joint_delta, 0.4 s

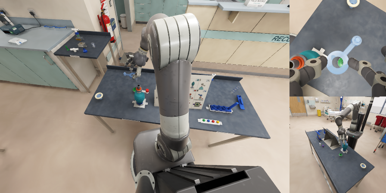R joints -16 20 -21 99 10 86 -53, 575 113 271, -5 45 -89, 99 16 2, 39, tips 0 -33 175, 30 95 176, 0 30 177, -30 95 176. Torso joints 684. Base. Camera 11 142 781, 55 -12 -82, -21 -98 0

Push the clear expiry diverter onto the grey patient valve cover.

R520412512584415559399485t500534486m500449474r500500500 B500500500
